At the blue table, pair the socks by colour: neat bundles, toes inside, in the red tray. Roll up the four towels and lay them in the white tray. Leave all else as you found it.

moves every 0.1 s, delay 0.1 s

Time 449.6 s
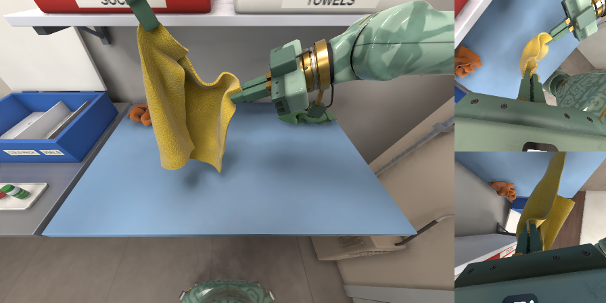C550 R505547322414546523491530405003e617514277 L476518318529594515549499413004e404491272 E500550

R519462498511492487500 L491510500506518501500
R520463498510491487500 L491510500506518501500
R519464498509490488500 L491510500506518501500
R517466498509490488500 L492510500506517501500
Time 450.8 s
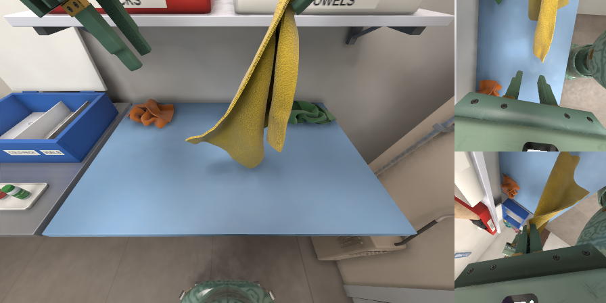C550 R524513321433572518545559433003e614505273 L468529319535592515492519402032e393501272 E500550

R501499500522476494500 L496494499
R500498499523473493500 L495494499
R501498499525472492500 L494495499
R501498499527471492500 L494495499
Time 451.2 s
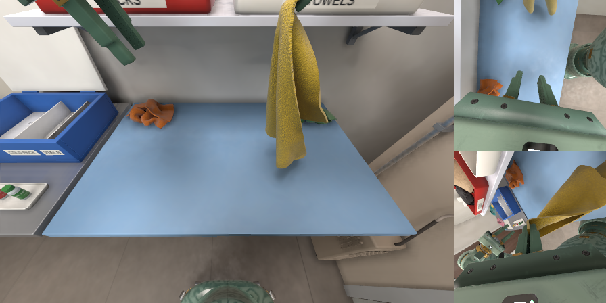C550 R525513321433573517570569481003e614508276 L466526318535592515492519402032e392501271 E500550

R501498499528469492500 L494495500
R501498499528469492500 L494495500
R501498500527470492500 L494495499
R501498499527470492500 L495495499
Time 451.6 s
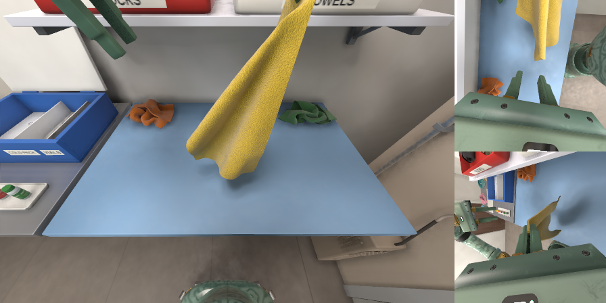C550 R525512321434573517572556540003e612512280 L464524319535592515492519402032e392500270 E500550

R501498499526471492500 L494494499
R501499499525472493500 L494494499
R501499499522474493500 L494495499
R501498499520476494500 L495495499
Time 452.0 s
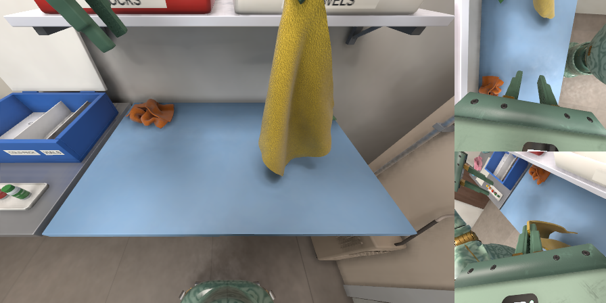C550 R526511321435574517550526582003e610516284 L461522318535592516492519402032e391500269 E500550

R500498500518480495500e497504504 L494495499
R500499500515483496500 L495495500
R500499499509490497500 L497497499
hold
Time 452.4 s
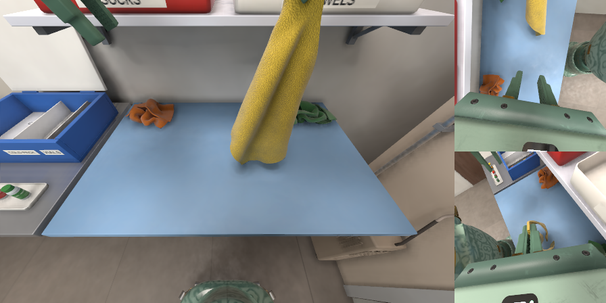C550 R526511321435574516526502597003e609518286 L459520318535592515493519402032e390500267 E500550

hold
hold
hold
hold
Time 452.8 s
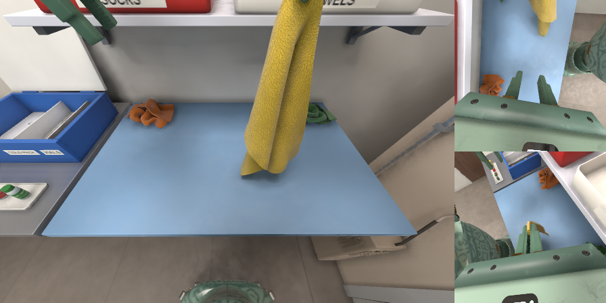C550 R526511321436575516525501597003e608518286 L459520318535593515492519402032e390500267 E500550

hold
hold
hold
hold
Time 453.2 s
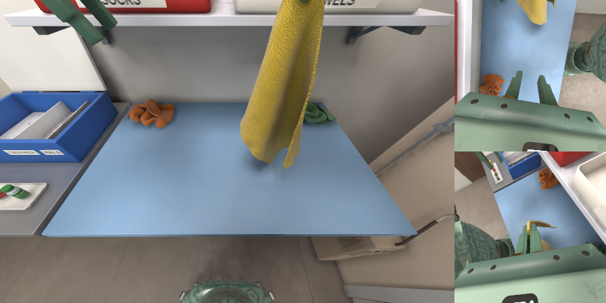C550 R526511321436575516525501597003e608518286 L459520318535593515492519402032e390500267 E500550

hold
hold
hold
hold
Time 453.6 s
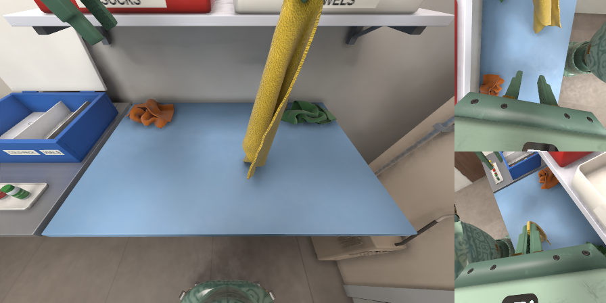C550 R526511321435575516525501597003e609518286 L459520318535593515492519402032e390500267 E500550

hold
hold
hold
hold
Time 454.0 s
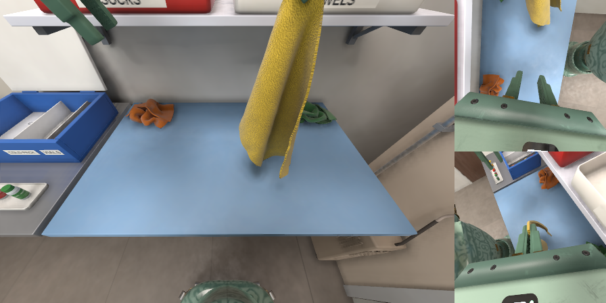C550 R526511321435575516525501597003e609518286 L459520318535593515492519402032e390500267 E500550

hold
hold
hold
hold
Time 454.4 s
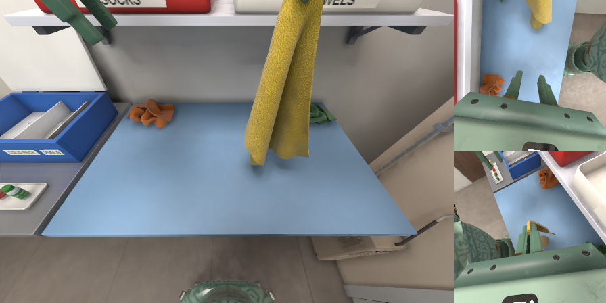C550 R526511321435575516525501597003e609518286 L459520318535593515492519402032e390500267 E500550

hold
hold
hold
hold
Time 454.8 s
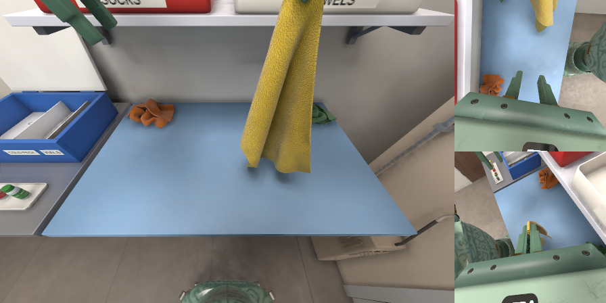C550 R526511321435575516525501597003e609518286 L459520318535593515492519402032e390500267 E500550

hold
hold
hold
hold
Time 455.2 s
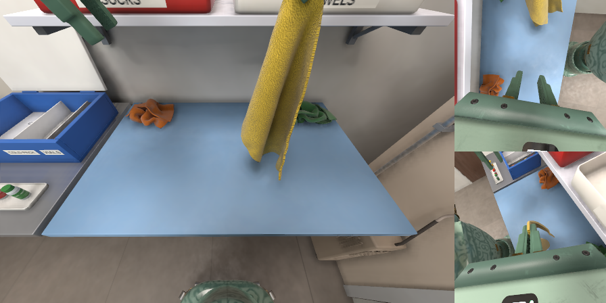C550 R526511321436575516525501597003e609518286 L459520318535593515492519402032e390500267 E500550

hold
hold
hold
hold
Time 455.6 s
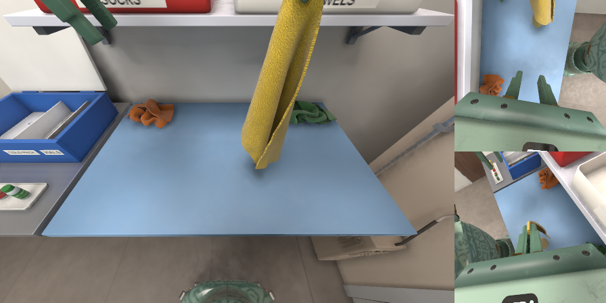C550 R526511321435575516525501597003e609518286 L459520318535593515492519402032e390500267 E500550

hold
hold
hold
hold
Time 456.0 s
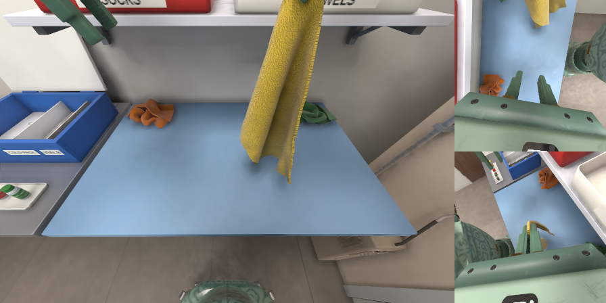C550 R526511321436575516525501597003e609518286 L459520318535593515492519402032e390500267 E500550

hold
hold
hold
hold
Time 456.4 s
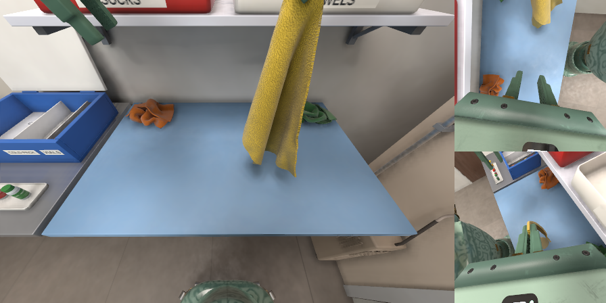C550 R526511321435575516525501597003e609518286 L459520318535593515492519402032e390500267 E500550

hold
hold
hold
hold
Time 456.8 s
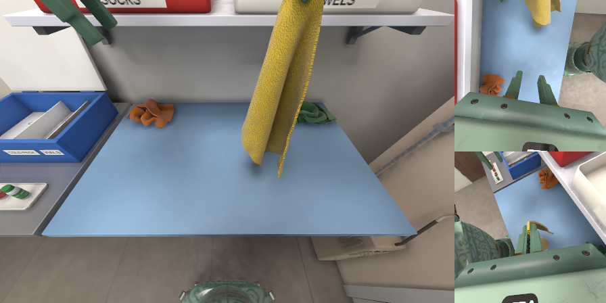C550 R526511321436575516525501597003e609518286 L459520318535593515492519402032e390500267 E500550

hold
hold
hold
hold
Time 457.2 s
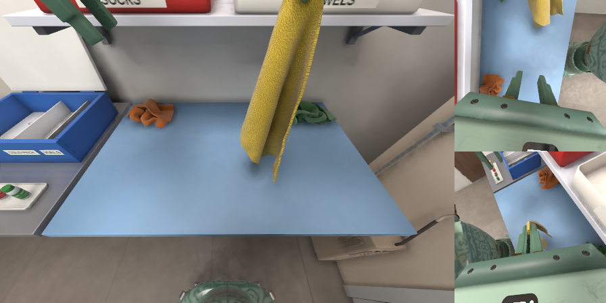C550 R526511321435575516525501597003e609518286 L459520318535593515492519402032e390500267 E500550

hold
hold
hold
hold
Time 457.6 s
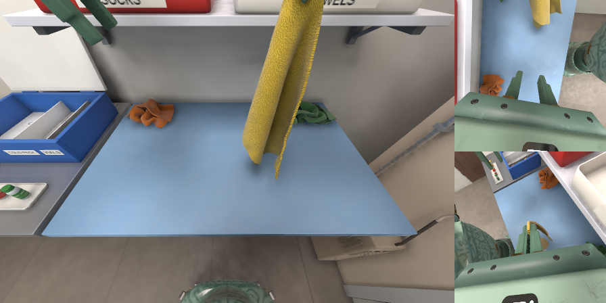C550 R526511321435575516525501597003e609518286 L459520318535593515492519402032e390500267 E500550

hold
hold
hold
hold
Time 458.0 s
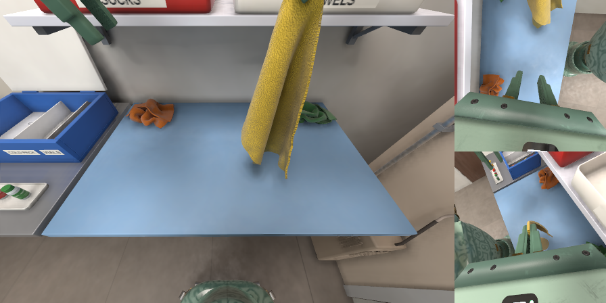C550 R526511321435575516525501597003e609518286 L459520318535593515492519402032e390500267 E500550

hold
hold
hold
hold
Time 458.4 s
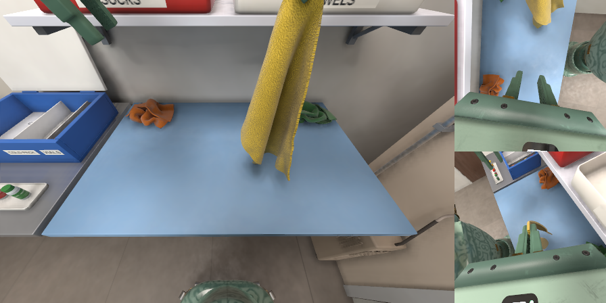C550 R526511321435575516525501597003e609518286 L459520318535593515492519402032e390500267 E500550

hold
hold
hold
hold
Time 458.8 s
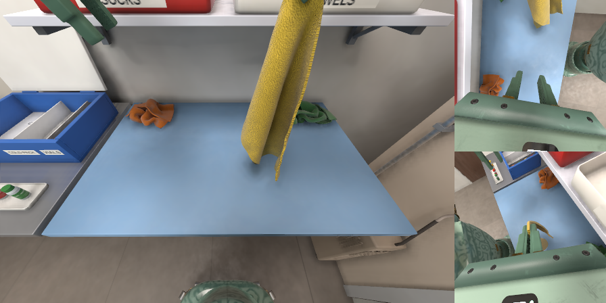C550 R526511321435575516525501597003e609518286 L459520318535593515492519402032e390500267 E500550

hold
hold
hold
hold
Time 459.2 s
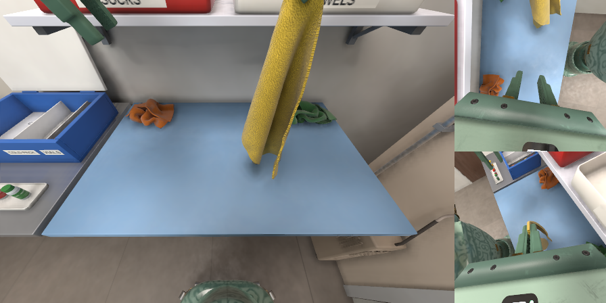C550 R526511321435575516525501597003e609518286 L459520318535593515492519402032e390500267 E500550

hold
hold
hold
hold
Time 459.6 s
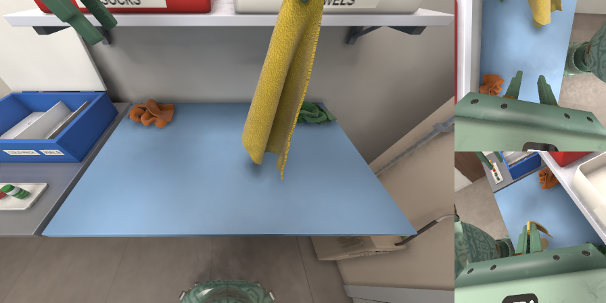C550 R526511321435575516525501597003e609518286 L459520318535593515492519402032e390500267 E500550

hold
hold
hold
hold
hold
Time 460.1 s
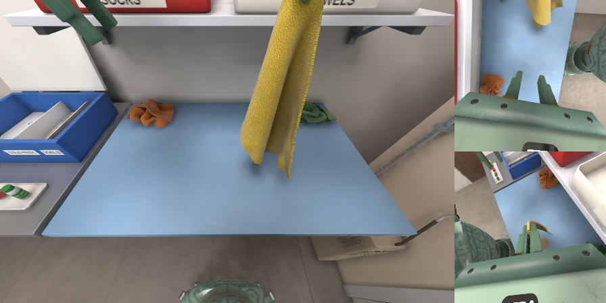C550 R526511321436575516525501597003e609518286 L459520318535593515492519402032e390500267 E500550

hold
hold
hold
hold
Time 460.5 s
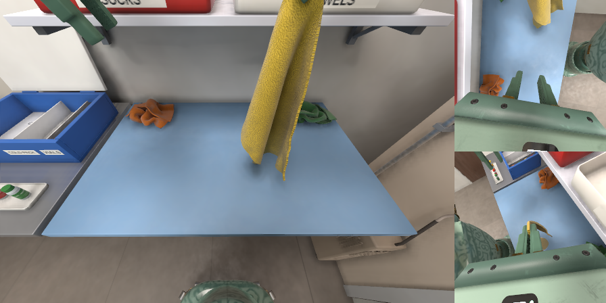C550 R526511321435575516525501597003e609518286 L459520318535593515492519402032e390500267 E500550

hold
hold
hold
hold
